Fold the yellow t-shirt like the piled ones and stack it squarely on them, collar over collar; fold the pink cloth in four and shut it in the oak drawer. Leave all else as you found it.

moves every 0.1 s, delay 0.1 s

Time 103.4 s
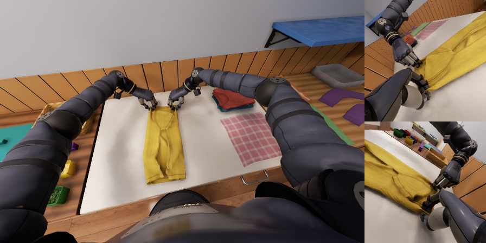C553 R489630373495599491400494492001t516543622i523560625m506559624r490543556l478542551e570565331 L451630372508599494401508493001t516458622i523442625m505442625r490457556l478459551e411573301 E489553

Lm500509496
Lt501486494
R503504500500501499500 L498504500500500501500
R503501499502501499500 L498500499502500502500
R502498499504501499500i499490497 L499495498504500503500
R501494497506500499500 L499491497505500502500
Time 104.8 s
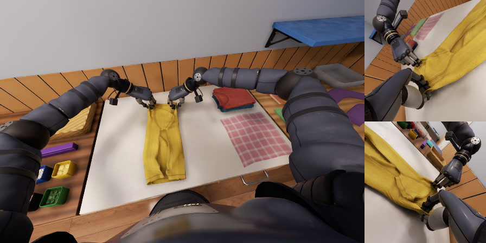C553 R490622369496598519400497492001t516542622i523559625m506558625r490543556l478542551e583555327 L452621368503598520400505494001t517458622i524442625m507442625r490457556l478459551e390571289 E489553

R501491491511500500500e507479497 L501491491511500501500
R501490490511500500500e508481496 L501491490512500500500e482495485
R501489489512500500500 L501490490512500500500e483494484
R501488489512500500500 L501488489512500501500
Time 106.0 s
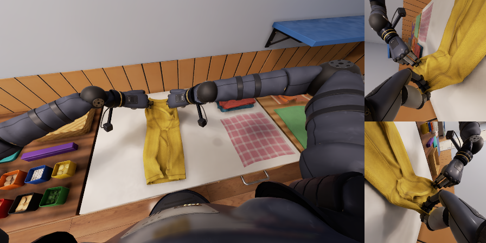C553 R491606356495575566400501491001t516542622i523558625m506558625r490543556l478542551e595550322 L453606355499574567400503495001t517458622i523442625m507443625r490457556l478459551e372568268 E489553

R502487486511501500500 L502488485511499501500
R502487485510501500500 L501487485510499501500
R501487485510500500500 L501487485510499501500
R501488486510500500500 L501488485509499501500
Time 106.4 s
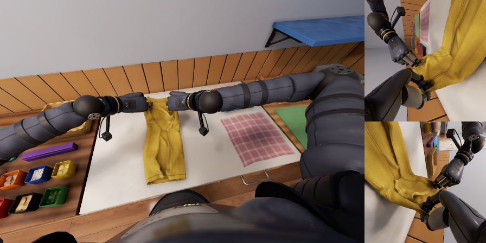C553 R492600351495563577400501492001t516542622i523558625m506558625r490543556l478542551e596552321 L454600349496563578400502494001t517458622i523442625m507443625r490457556l478459551e369569261 E489553

R501489486509500500500 L502490485508499502500
R501490487508500500500e498499501 L502490487508500502500
R501490488507500500500 L501491488507500501500
R501491489507500500500 L501491489506499500500
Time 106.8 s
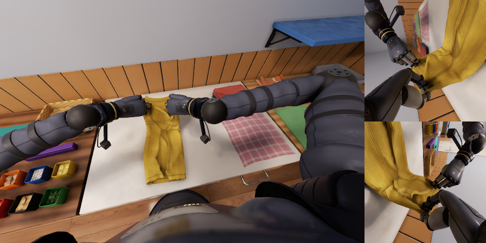C553 R492594345495553585400502493001t516542622i523558625m506558625r490543556l478542551e596552321 L454594343495553585400500493001t517458622i523442625m507443625r490457556l478459551e367571256 E489553

R501492490506501500500 L501492490505499501500
R501496494 L501496494503500501500
hold
hold
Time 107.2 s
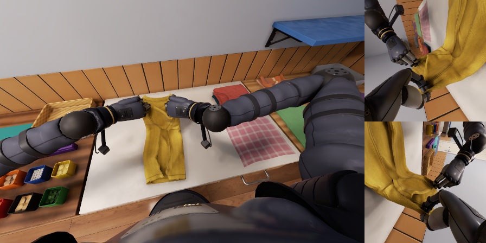C553 R492592342495547588400502493001t516542622i523558625m506558625r490543556l478542551e595553322 L455592340494548588400500493001t517458622i523442625m507443625r490457556l478459551e367572255 E489553

hold
R500500500 L500499500
hold
hold
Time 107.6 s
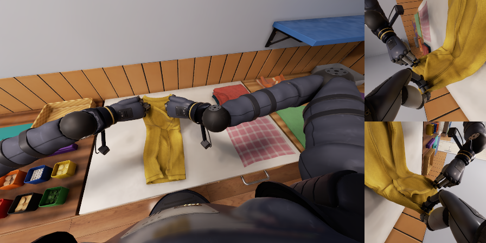C553 R492592342495547588400503493001t516542622i523558625m506558625r490543556l478542551e595553322 L455591340494548588400500493001t517458622i523442625m507443625r490457556l478459551e367571255 E489553

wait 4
R500500501 L500500501
B499500500
R500500502 L499501502 B498500500
R499500503 L499500503 B496500500
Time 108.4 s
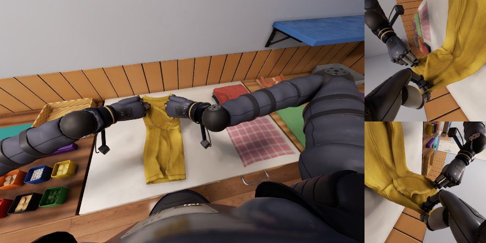C553 R492592342495547588400503493001t516542622i523558625m506558625r490543556l478542551e595553321 L455592340494548588400500493001t517458622i523442625m507443625r490457556l478459551e367571255 E489553

R499499504 L499500504 B495500500
R499499505 L499500505 B495500500
R499500506 L499500506 B494500500
R499500508 L498500507 B493500500
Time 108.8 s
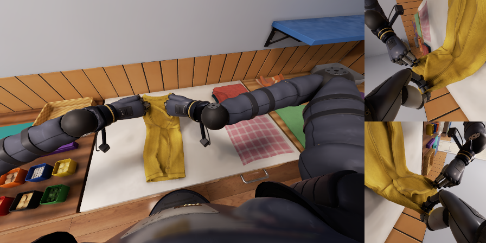C553 R492592345496547588400503494001t516542622i523558625m506558625r490543556l478542551e595553321 L454592342494548588400500493001t517458622i523442625m507443625r490457556l478459551e367571256 E489553

R499500508 L498500507 B492500500
R499499508 L498499508 B491500500
R498500509 L498500510 B490500500
R498500510 L498500511e501496505 B489500500
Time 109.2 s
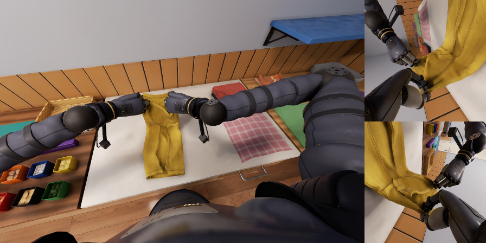C553 R491592348496547588400503494001t516542622i523558625m506558625r490543556l478542551e595552321 L454592346494548588400500493001t517458622i523442625m507443625r490457556l478459551e368571257 E489553

R498500511 L498500511e502496506 B488500500
R498500512 L498499511e502497506 B487500500
R498499513 L497499512e502498506 B487500500
R497499513 L497500513e502497506 B487500500
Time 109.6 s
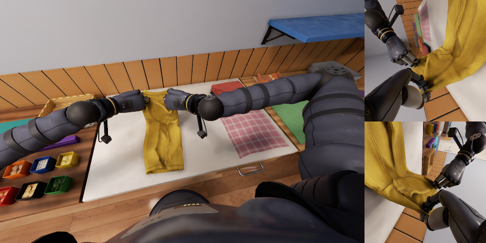C553 R490592353496547588400503494001t516542622i523558625m506558625r490543556l478542551e594552321 L453592351494548588400500493001t517458622i523442625m507443625r490457556l478459551e369570260 E489553

R497500514 L497500514 B486500500
R497500514 L497500515 B485500500
R497500514 L497500515 B484500500
R497499515 L497499515 B484500500
